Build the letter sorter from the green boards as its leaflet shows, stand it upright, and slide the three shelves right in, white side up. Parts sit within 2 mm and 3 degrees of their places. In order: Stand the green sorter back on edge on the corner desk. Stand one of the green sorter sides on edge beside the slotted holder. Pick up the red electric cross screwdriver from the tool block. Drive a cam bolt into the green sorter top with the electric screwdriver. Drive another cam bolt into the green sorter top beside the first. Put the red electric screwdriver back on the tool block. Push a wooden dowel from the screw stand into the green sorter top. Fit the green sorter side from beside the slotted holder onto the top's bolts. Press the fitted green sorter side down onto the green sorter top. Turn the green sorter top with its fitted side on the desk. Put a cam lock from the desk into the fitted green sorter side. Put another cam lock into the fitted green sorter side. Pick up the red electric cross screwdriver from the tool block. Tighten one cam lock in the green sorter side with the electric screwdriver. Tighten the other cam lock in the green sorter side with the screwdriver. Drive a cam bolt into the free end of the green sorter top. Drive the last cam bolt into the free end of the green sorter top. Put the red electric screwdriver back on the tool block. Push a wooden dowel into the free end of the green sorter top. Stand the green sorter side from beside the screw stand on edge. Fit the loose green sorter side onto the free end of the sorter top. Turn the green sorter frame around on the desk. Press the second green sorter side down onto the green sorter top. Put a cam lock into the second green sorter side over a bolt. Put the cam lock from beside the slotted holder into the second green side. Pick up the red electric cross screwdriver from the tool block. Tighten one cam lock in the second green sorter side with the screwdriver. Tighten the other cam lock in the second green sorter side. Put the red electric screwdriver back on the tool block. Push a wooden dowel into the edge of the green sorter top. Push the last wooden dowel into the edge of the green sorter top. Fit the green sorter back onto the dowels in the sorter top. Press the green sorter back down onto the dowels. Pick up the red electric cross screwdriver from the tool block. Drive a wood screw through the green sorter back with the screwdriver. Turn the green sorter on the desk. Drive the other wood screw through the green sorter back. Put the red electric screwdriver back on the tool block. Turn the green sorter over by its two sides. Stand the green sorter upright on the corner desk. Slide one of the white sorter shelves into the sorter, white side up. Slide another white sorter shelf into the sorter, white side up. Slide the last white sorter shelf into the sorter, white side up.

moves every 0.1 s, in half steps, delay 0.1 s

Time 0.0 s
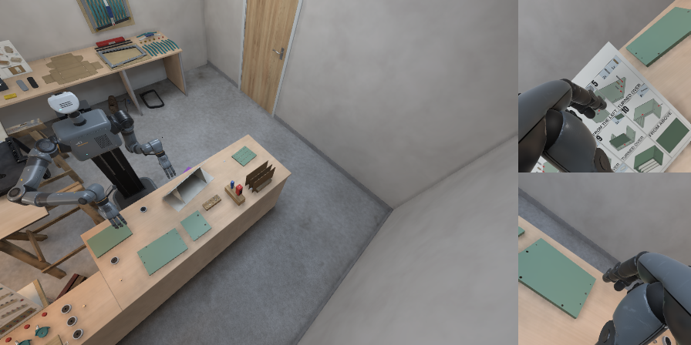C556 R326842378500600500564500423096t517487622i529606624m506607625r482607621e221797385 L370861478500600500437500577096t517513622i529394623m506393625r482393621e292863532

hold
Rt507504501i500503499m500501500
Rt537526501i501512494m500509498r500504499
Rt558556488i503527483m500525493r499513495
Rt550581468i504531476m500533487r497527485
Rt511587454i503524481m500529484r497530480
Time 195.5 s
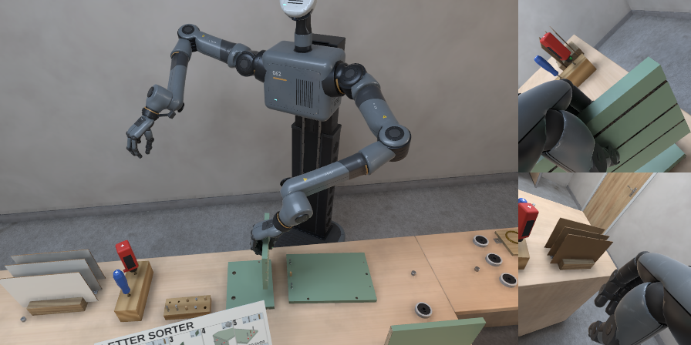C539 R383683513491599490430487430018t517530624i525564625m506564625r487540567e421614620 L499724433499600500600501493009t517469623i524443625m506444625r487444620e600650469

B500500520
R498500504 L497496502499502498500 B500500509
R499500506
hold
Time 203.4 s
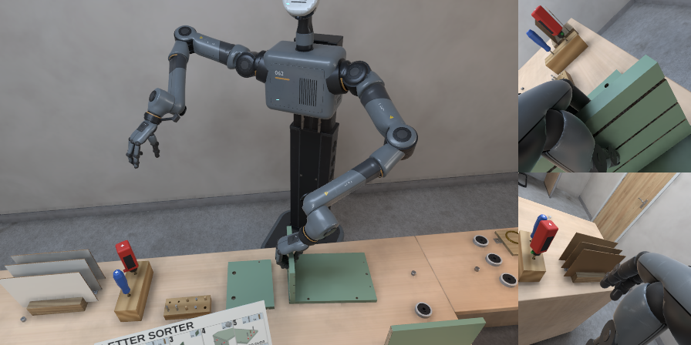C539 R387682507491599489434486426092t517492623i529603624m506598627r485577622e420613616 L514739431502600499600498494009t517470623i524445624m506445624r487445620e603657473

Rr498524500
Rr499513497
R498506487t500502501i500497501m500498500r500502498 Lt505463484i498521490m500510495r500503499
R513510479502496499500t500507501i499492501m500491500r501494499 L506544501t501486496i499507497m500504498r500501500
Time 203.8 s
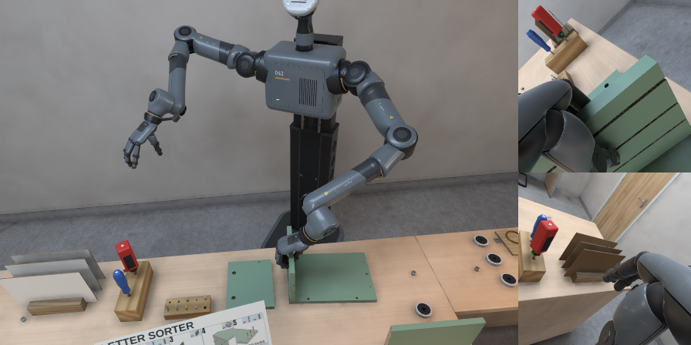C539 R388682507491599489434486426096t517488622i529605624m506606625r482604621e420613616 L514739431502600499600498494009t517470623i524445624m506445624r487445620e603657473

R533514467502492499500t500511501i499489501m500488500r501489500 L507534503t500501500i500499500m500499500r500499500
R558516458500488500500t500513501i499488500m500488500r501488500 L507524503t500501500i500499500
R581518452500482500500i499489500m500488500r501488500 L507506503t500501500i500499500m500498500r500498500
R597516451500480500500i499489500m500488500r501488500 L508492504t500501500i500498500m500498500r500497500
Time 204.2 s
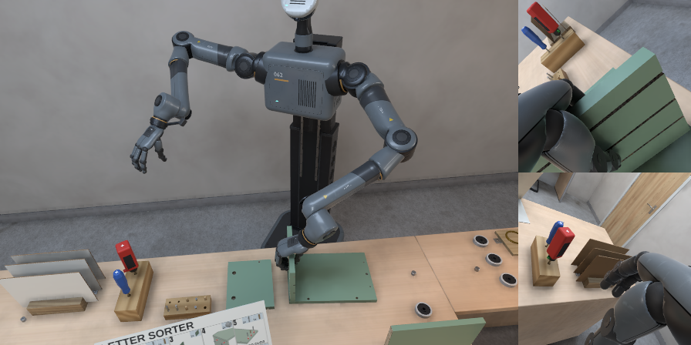C539 R399686499492599489441487420073t517501625i527590625m506591625r484589621e418620614 L514741431503600501600497494014t517473623i524442625m506443624r487444620e604657473

R604518451500478500500i499489500m500488500r501488500 Lt500504500i501493500m500493500r499493500
R604520451500478500500t500502498i499489500m500488500r501488500 L504490502t500507500i501488499m500487499r499487500
R602522447500478500500t500508499i499489500m500488500r501489500 L502482499t500504500i501487499m500487499
R604522446500478500500t500511500i500495500m500495500r500495500e493568440 L499468498t500501500i501493500m500493500r499493501
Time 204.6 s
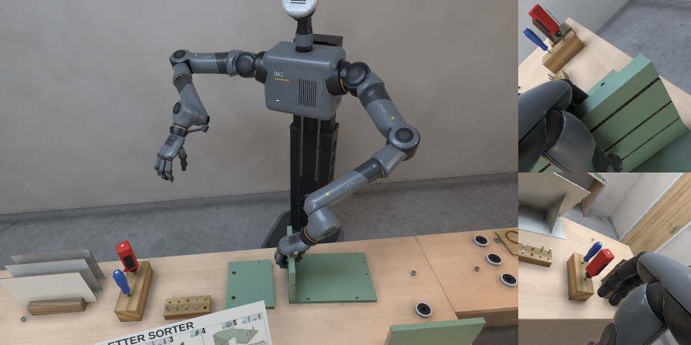C539 R419689490494599488453487413056t517505624i526578625m506578625r485575621e414634607 L515739432503600501600498494028t517478623i525433624m506433624r486434620e605656474

R602520447500478500500t500512500i499494500m500495500r500497500 L497458499i500499501m500499501
R602520450500478500500t500512500m500497500 L497452499t500498501
R602522450499478498500t500501500i500498500m500499500 L498448501t500499500i500502500
R600520448499478498500t500504499i500496499m500497499r500499500 L501446502t500499500m500501500e511468495
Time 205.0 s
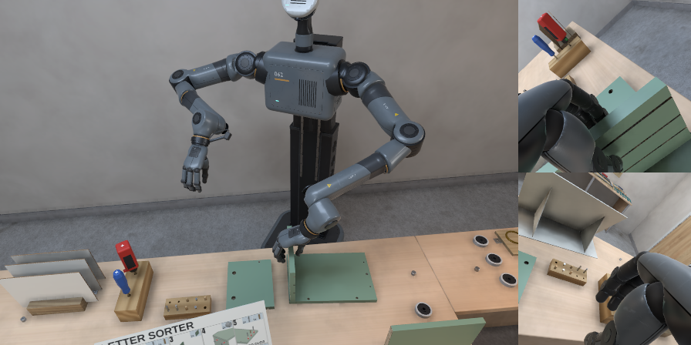C539 R445694477496599488471487405035t517519624i526571625m506571625r485571621e415652589 L515728431502600500600498494031t517477624i526430625m506429625r485429621e608651473

R605520448500478500500t500503500i500499500m500499500 L499448498500498500500
R603520449500478500500t500505500 L500460486498488501500
R603522449499478498500t500502500i500500499e530534424 L499474474498478501500
R602520447497478499500t500505499i500497499m500498499e534526421 L497480463497470502500
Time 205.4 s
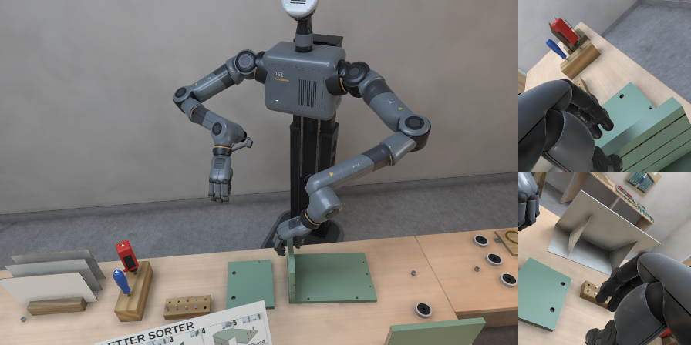C539 R465698467498599488485487402031t517522623i526569625m506570625r485570621e419660575 L515719429502600500600498500030t517477623i526430625m506430625r485429621e610646473

R602520447497478499500t500501500i500501500m500499500 L495484457498464504500
R602520450499478498500m500501500 L495484457497462507500
R603520449500478500500 L493482458497462509500
R603520449500478500500m500501500 L494480463498464511500
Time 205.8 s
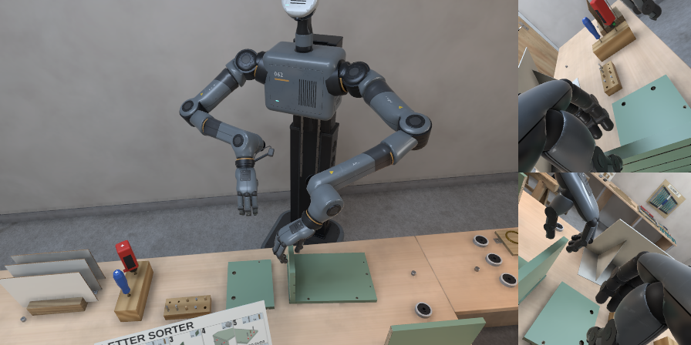C539 R491703454500599487504487401030t517523623i526570625m506570624r485570621e431667554 L513715419498600498595503531030t517477623i526430625m506430625r485429621e611645473

R600520448499478498500e555504431 L495478465498468511500
R591518452499480498500 L496480469498472511500
R581516459499484498500 L494484477498478511500
R562512470499488498500 L497488485498484508500
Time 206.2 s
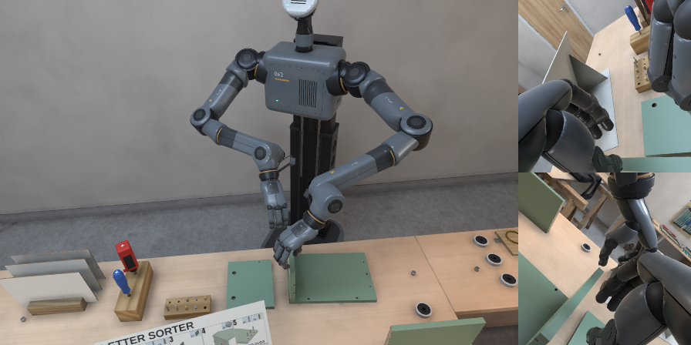C539 R510707445502599488518487402031t517523623i526570625m506570624r485570621e440667542 L512711413491600496587510549030t517477623i526430625m506430625r485429621e612646473

R540506480499492498500 L498490489499490506500
R516504491499496498500
L497500499498498501500
R497500499 L498500501
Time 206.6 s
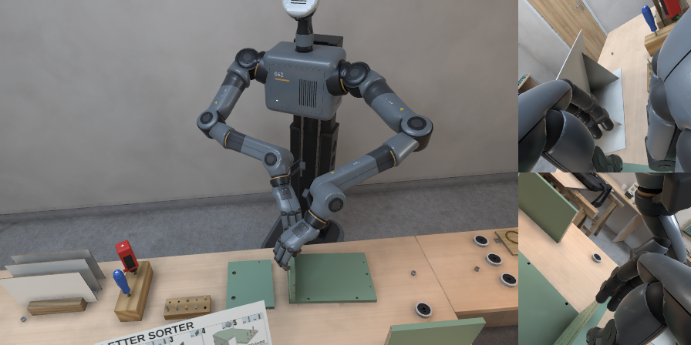C539 R517708441503599487523487404031t517523623i526570625m506570624r485570621e448668537 L512709410488599494583513554030t517477623i526430625m506430625r485429621e612647474

hold
R500502500 L500502500
R499514503 L499516498499500498500
R498528504 L496528498
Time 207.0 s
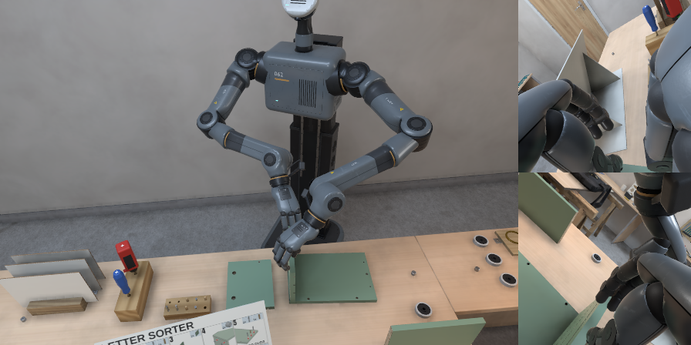C539 R517709441503599487523487404031t517523623i526570625m506570624r485570621e448668537 L512710410488599494583513554030t517477623i526430625m506430625r485429621e612648474

R496532505497500499500 L494532499497500499500
R498530504 L496528498
R497526502 L499524498
R501520502 L500518500
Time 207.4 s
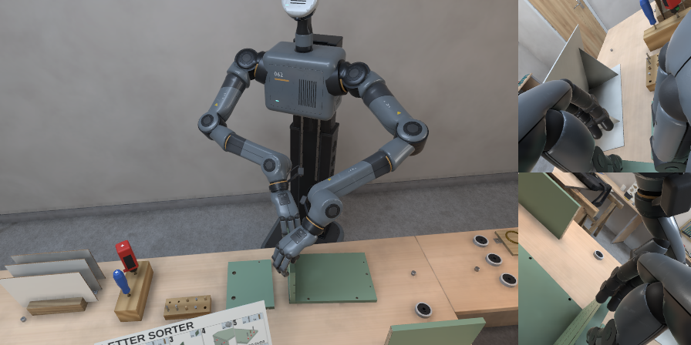C539 R516716442503599486523486404031t517523623i526570625m506570624r485570621e448671539 L511717410488599493583514554030t517477623i526430625m506430625r485429621e610652474

R501516502 L501516502
R500512500 L500514500
R500512500 L500512500
R500514500 L500514500
